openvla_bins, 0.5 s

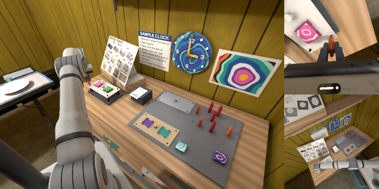R -412 -112 1028, -2 66 75, -93 25 -25, 16. Camera 660, -4 -78 -63

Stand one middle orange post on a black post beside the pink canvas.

129 136 134 128 128 128 0
